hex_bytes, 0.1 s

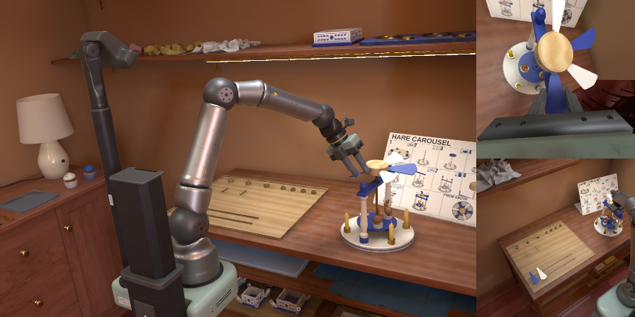R 350 547 1389, 50 86 -12, 61 -45 -66, 36. Camera 1594, -3 32 95, 100 10 0

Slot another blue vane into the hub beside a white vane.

7EE84181D83A86873EFFF
